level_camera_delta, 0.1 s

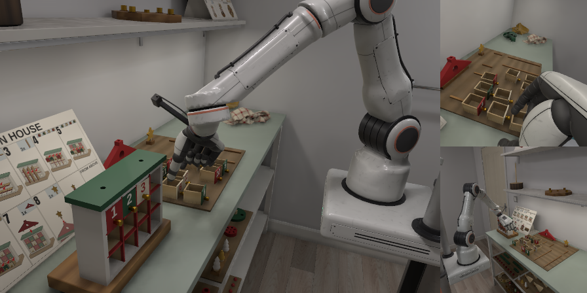R -87 421 841, -38 92 12, 31 0 95, 33, tips 21 29 176, 21 104 178, 9 62 105, -14 57 94, -31 55 84. Base. Camera 1427, 3 38 92, 100 -7 0

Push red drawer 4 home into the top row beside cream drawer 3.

R474511543501499499501i500500500m500500500r500500500l500500500
